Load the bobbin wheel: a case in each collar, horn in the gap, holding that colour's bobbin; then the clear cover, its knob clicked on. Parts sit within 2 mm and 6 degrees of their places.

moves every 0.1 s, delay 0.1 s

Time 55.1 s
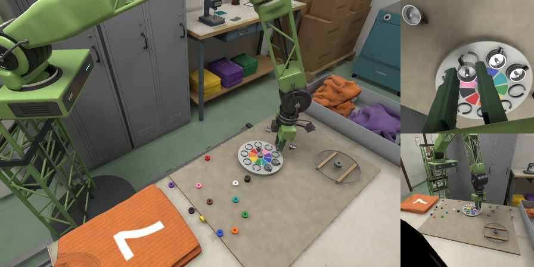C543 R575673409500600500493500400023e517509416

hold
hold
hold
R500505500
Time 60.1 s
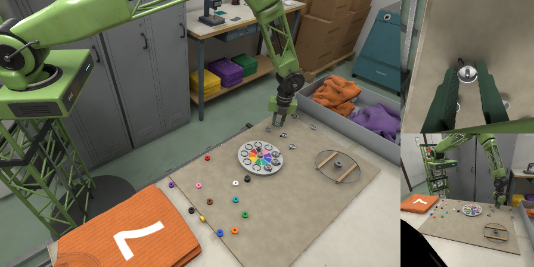C543 R588685458501600500596499472023e523526451

R500500500
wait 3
R500493500
R500484499
R497473495500503500500
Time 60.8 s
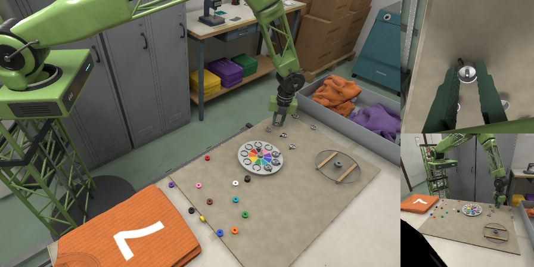C543 R588684458500600500596500472023e523525451

R494469488500506500500
R489476476500512500500
R483486465500518501500
R479495455501523501500
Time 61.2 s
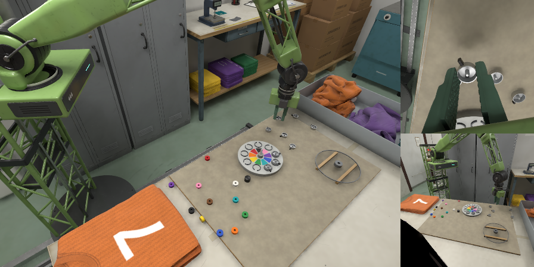C543 R585673452501600500593499464023e520515447

R476498450500526500500
R475500449500527500500
R477500452500526500500
R481501460500521501500
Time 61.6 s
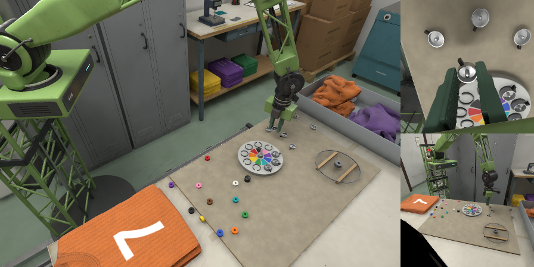C543 R576672432500600500574500432023e518508432

R486503471500515501500
R492506484499509500500
R497508492499504500500
R499506498
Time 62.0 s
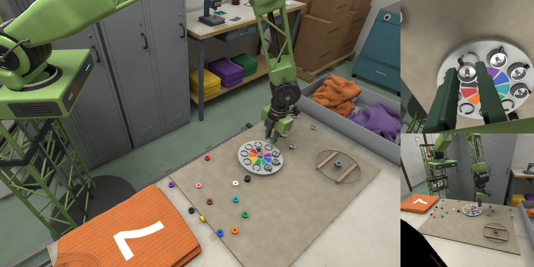C543 R569673419500600500555500417023e517507423

hold
hold
hold
R500506500500501500500
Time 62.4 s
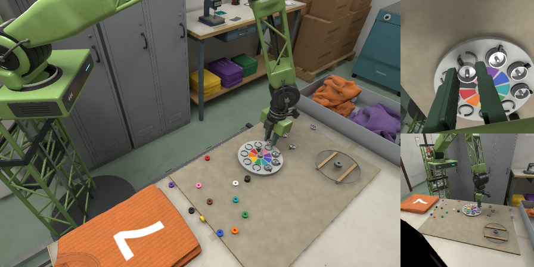C543 R569674419500600500555500416023e517508422

R500511500
R501513500
R501510500
R500507500
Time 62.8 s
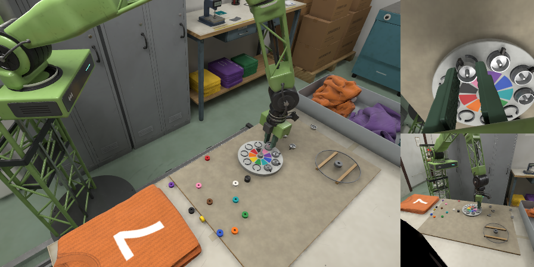C543 R569678419500600500554500416023e518511422

R500506500
R500504500
R499503500
hold
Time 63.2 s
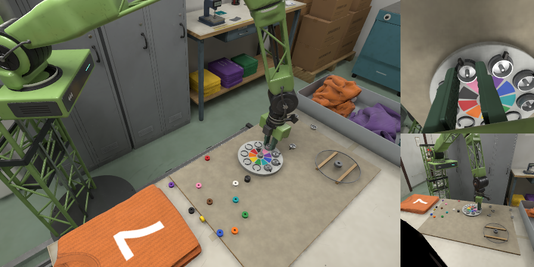C543 R569681419500600500554500416023e519513422

hold
hold
R500499500500500500510
R500499500500500500507
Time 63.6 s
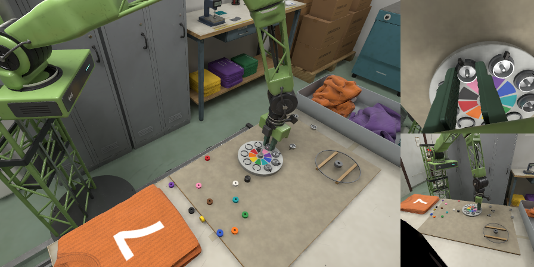C543 R569681419500600500554500416023e519513422

hold
hold
hold
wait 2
R500493500
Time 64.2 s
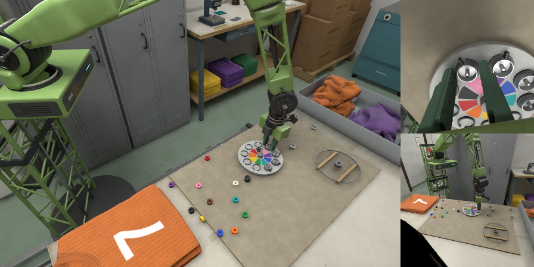C543 R569681419500600500554500416030e519513422

R501486501500499500508
R502481506500496500500
R503483513500490500500
R506489525500481500500
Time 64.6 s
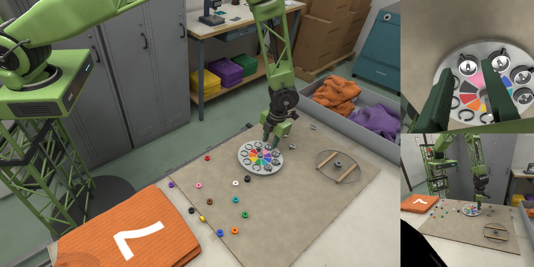C543 R569676420500600500556500417038e518509423

R508496536500472500500
R511500547500465500500
R511501549500462500500
R510505543500467500500
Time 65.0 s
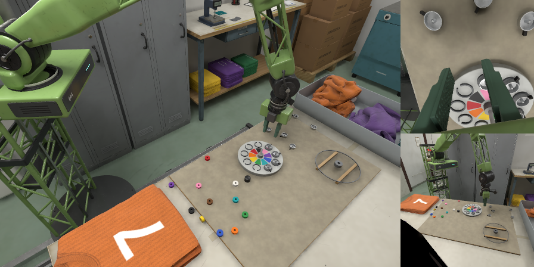C543 R573673434500600500583500444038e517508434

R507511532500476500500
R504513518501486500500
R502511508501493500500
R501508501
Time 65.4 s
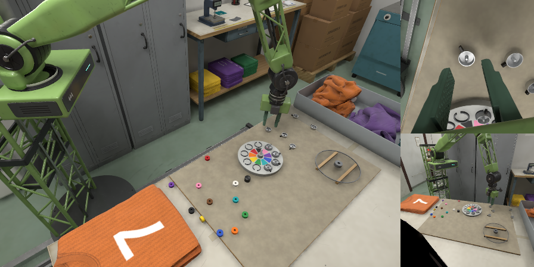C543 R576677448500600500598500478038e519513444

hold
hold
R500499500
R500501500
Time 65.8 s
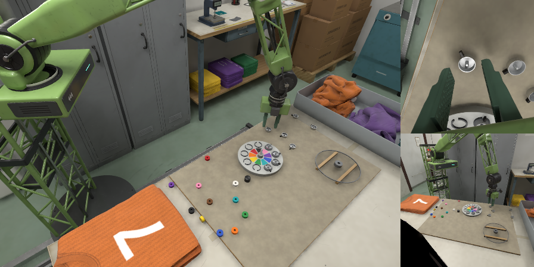C543 R576679448500600500598500480038e520514444

R500506500
R500511500500499500500
R500513500500498500500
R500513500
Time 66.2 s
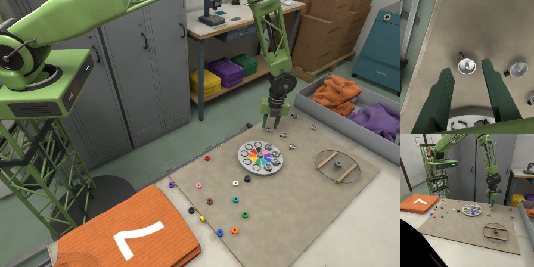C543 R576682449500600500598500481038e521517444

R500509500
R500505500
hold
R500500500500500500480
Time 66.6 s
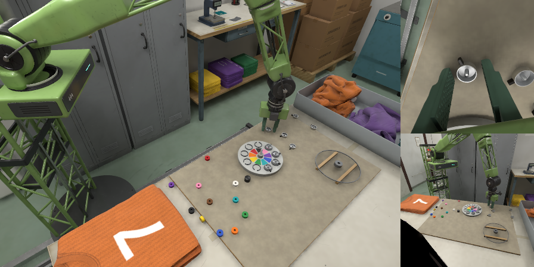C543 R576685449500600500598500482038e522520444

hold
hold
hold
hold
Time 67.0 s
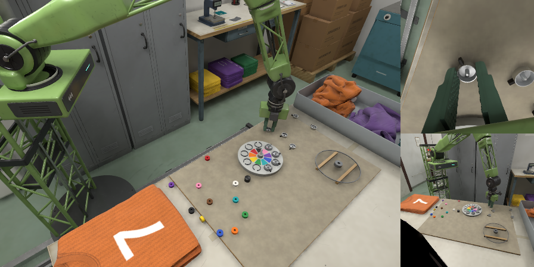C543 R576685449500600500598500482023e522520444

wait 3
R500493500
R499484500
R496474495
R492471489500501500500
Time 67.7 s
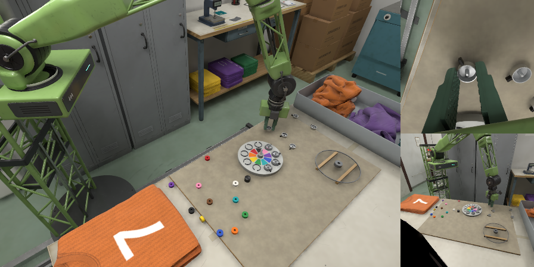C543 R576682449500600500598500482023e521517444

R486478478500502500500
R480489468500503500500
R475497460500504500500
R472499457500504500500
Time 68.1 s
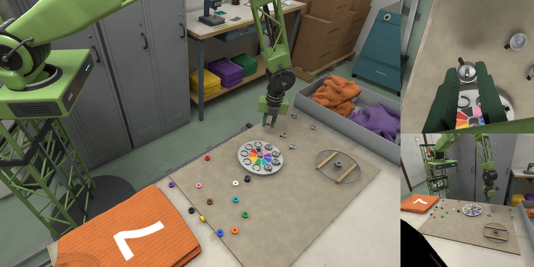C543 R569673438500600500598500479023e516506434

R476499464500503500500
R483501473499502501500
R490504484499502501500
R496507493
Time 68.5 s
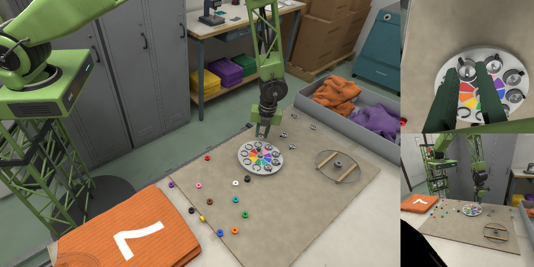C543 R561673425500600500597500475023e515503426

R498505498
hold
hold
hold
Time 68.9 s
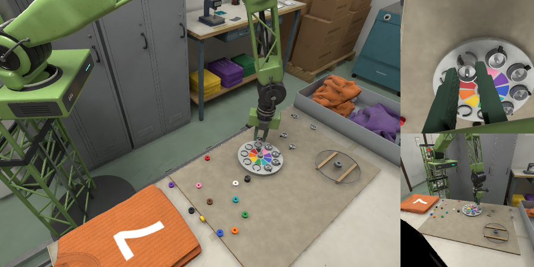C543 R559674423500600500597500474023e515504425

R500506500
R500511500
R501513500
R500510500
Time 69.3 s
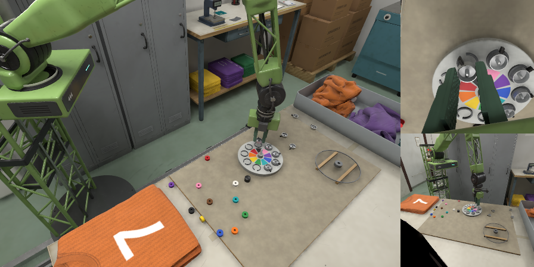C543 R559677423500600500597500474023e516506425

R500507500
R500505500
R500503500
R500503500
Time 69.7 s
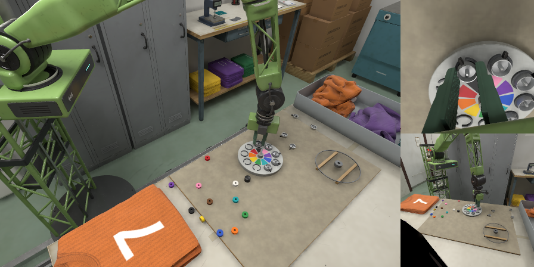C543 R559680423500600500597500474023e518509425

hold
hold
hold
R500500500500501500510
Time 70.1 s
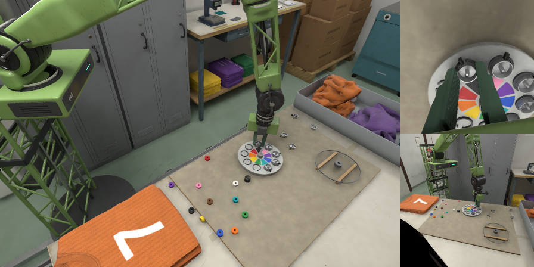C543 R559681423500600500597500474023e518510425

R500499500500501500507
R500499500500500500500
hold
hold
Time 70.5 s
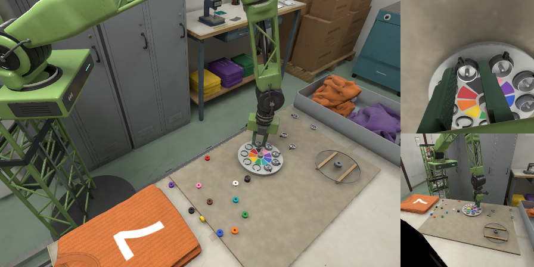C543 R559681423500600500596500473030e518509425

hold
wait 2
R500492500
R501484500500500500508
R506481503500499500500
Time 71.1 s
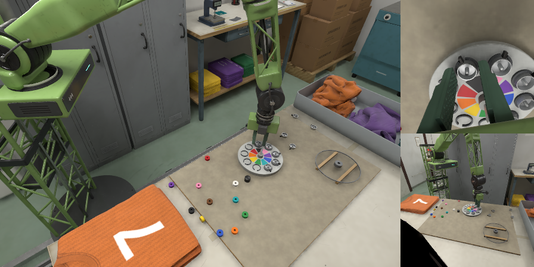C543 R560678423500600500596500473030e517508425

R513485506500497500500
R527491512500495500500
R538496517500494500500
R550500521500492500500
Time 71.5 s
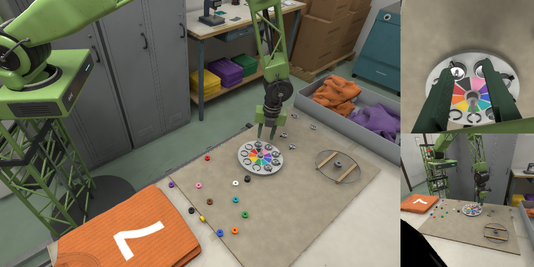C543 R570673427500600500598500480038e517507429

R555501523500490500500
R558500524500490500500
R558500525500490500500
R559500525500490499500
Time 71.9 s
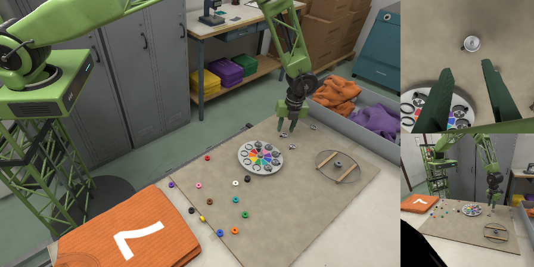C543 R591673436499600500600501492038e521516434

R558501525500490499500
R557501525500490499500
R554502523500491499500
R545506519501493499500
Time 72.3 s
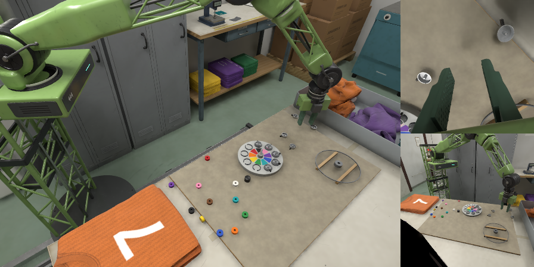C543 R618673448499600500600501508038e527538443

R533511514501494499500
R520514507
R509513503
R503508500
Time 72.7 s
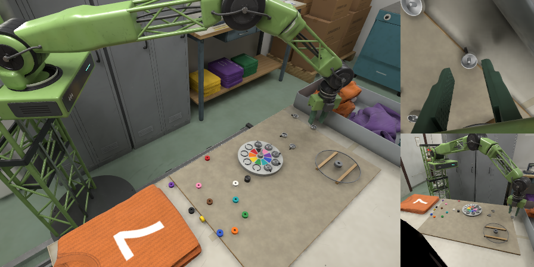C543 R627678452500600500599500514038e530553445

hold
hold
hold
R500506500500499500500
R500512501500498500500
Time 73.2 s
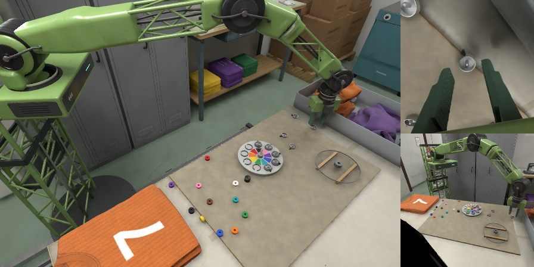C543 R628678452500600500599500514038e530553445

R500516501
R500513500
R500508500
R500504500
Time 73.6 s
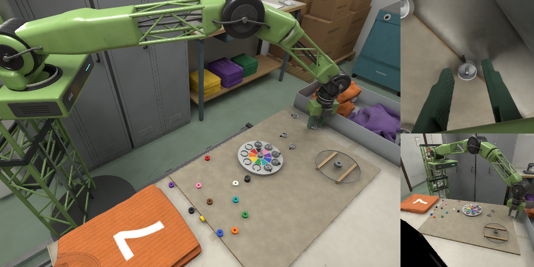C543 R628684452500600500599500515038e531558445

hold
R500501500499499500480
hold
R500500500500500500500
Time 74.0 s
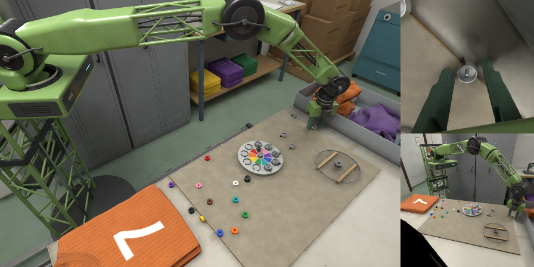C543 R628685452500600500599500516038e531559445

hold
hold
hold
R499500500500500500494
hold
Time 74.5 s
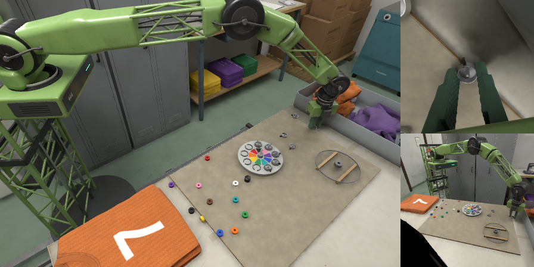C543 R628685452500600500599500516023e531559445

R500500500
hold
hold
hold
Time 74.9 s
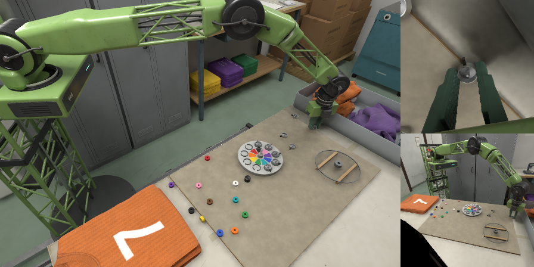C543 R628685452500600500599500516023e531559445

hold
R500493500
R499484500
R494472498500499500500
R487467495500498500500
R475474489500495500500
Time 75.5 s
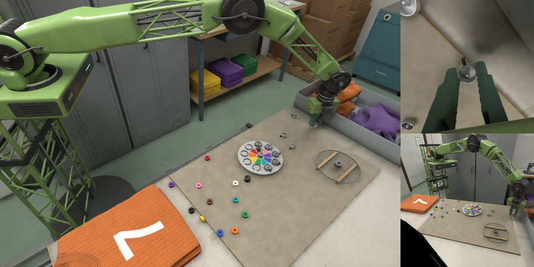C543 R626677451500600500599500517023e529547444

R463486484500493501500
R452495480500492501500
R446498478500491501500
R443499478500490501500
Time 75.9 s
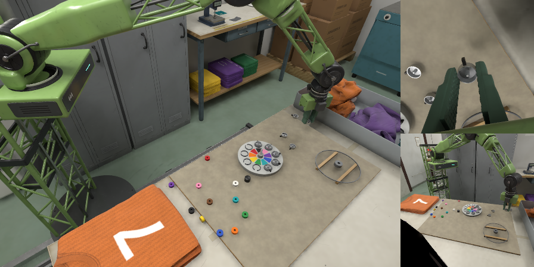C543 R609671444501600500596499527023e524526440

R443500477500490501500
R442500476500490501500
R442500476500489500500
R443500477500489501500
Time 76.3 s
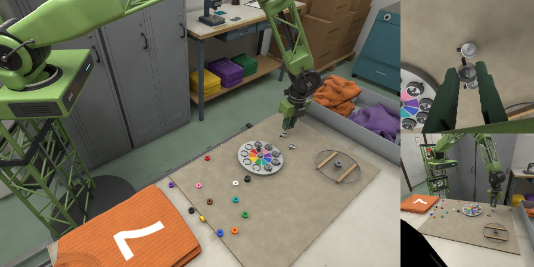C543 R585671434501600500591499541023e519511433

R443500477500490501500
R445500477500490501500
R448501478500491501500
R458501482499492501500
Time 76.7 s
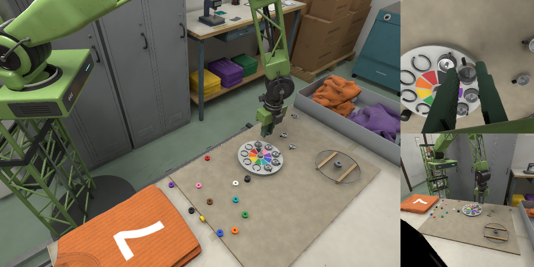C543 R561671425501600500584499554023e514501425

R469503487499494500500
R482506493500497500500
R492509497
R498507499
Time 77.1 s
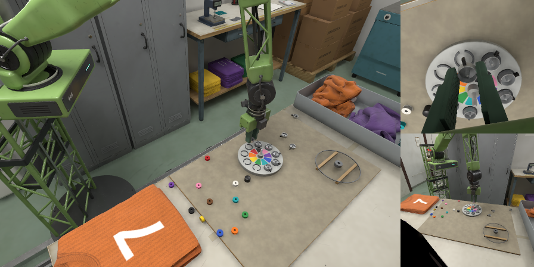C543 R549673420501600500580499560023e513500422

hold
R500500500
hold
hold
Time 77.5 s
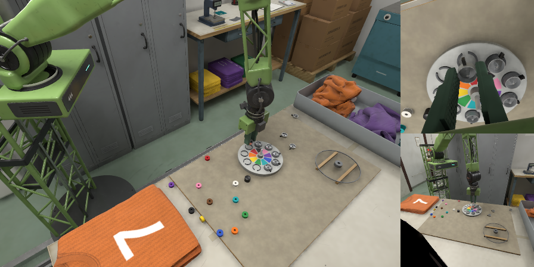C543 R549674420500600500580500560023e514501422

hold
R500505500
R500511500
R500513501
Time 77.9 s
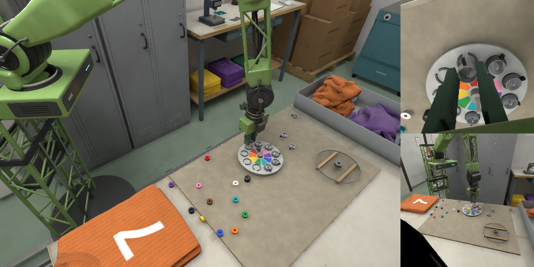C543 R549676420500600500580500560023e514502422

R500511501
R500508500
R500505499
R500503500
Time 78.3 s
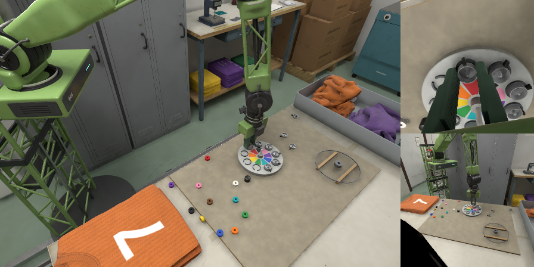C543 R549680420500600500580500560023e516506422

R500503500
hold
hold
hold
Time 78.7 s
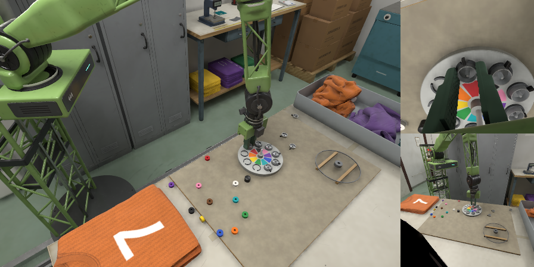C543 R549681420500600500580500560023e517507422

hold
R500500500500500500510
R500499500500500500506
hold
R500500500
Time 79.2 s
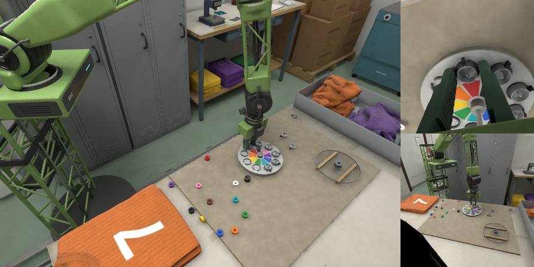C543 R549681420500600500580500560030e516506422

hold
hold
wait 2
R500493500
R501486501500500500508
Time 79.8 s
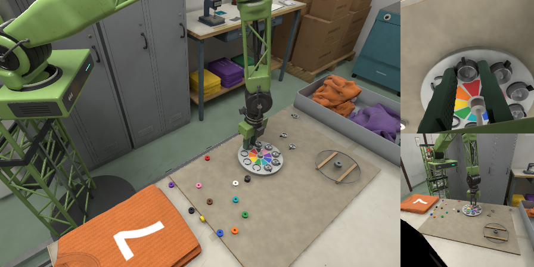C543 R549681420500600500580500560029e516506422

R505481504
R510482509500501500500
R520489517500503500500
R530496524500504500500
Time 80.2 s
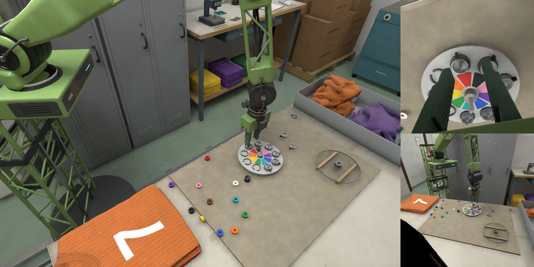C543 R552673422500600500581500559037e514501424

R539501531500504501500
R544501536500505500500
R546501538500506500500
R546500539500506500500
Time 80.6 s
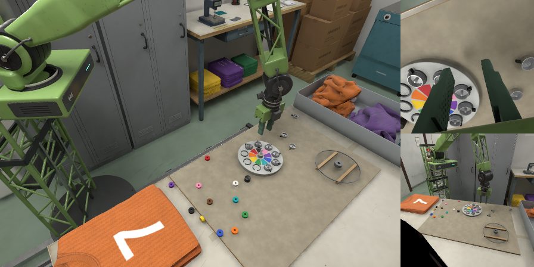C543 R569673436500600500585500553037e516506434

R547500539500505499500
R547500538500505499500
R546500538500505499500
R546501538500505499500
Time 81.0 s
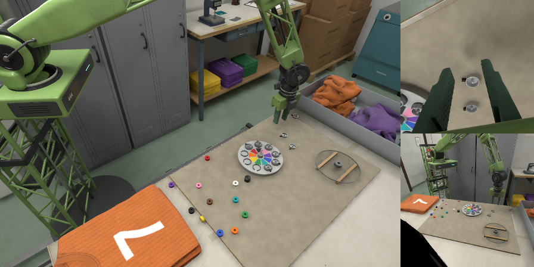C543 R589673452500600500589501546037e520515445

R545500537500505500500
R542501534500505500500
R534506528501504499500
R525511521501503499500
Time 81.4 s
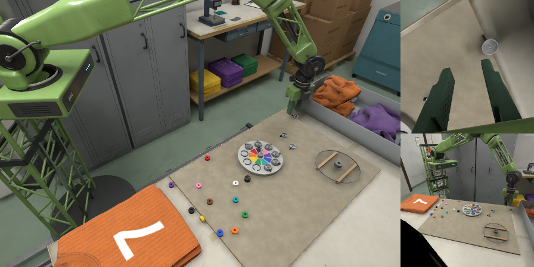C543 R607673468499600499592501540037e524529455

R515513511
R507513505
R502507501
hold
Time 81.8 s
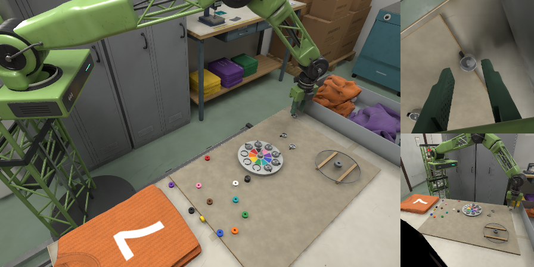C543 R613678472499600500593500538037e526540459

hold
hold
R501506500500498500500
R501512500500495500500
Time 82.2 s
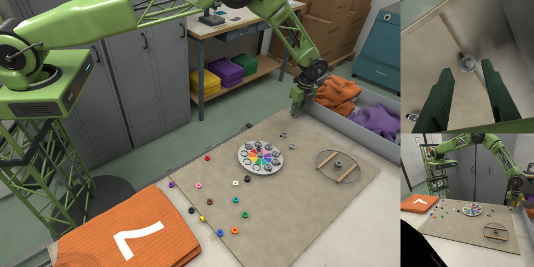C543 R613679472500600500592500539037e526541459

R501515500500495500500
R500512500
R500509500500499500500
R500505500
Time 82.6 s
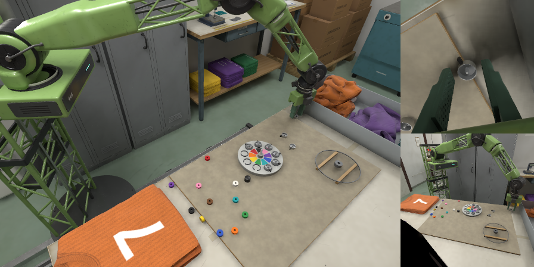C543 R613684472500600500590500543037e527544459

hold
R500500500500500499481
R500500500
hold
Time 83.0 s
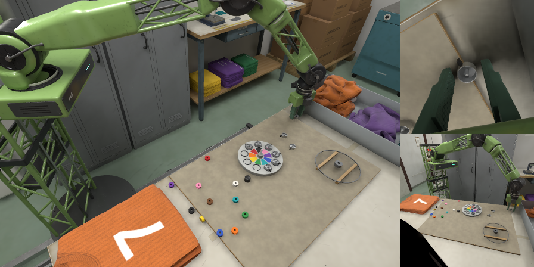C543 R613685472500600500590500543028e527545459

hold
hold
hold
R500500500500500500495
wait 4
R500493500
R499485499
R495474496500499500500
